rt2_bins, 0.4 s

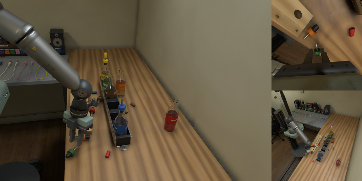R 478 -265 54, -18 -19 -97, 74 -67 0, 27. Base. Camera 516 -839 655, 27 80 -53, 96 -27 9

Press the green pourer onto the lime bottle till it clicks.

0 123 123 103 128 128 128 192 128 128 128
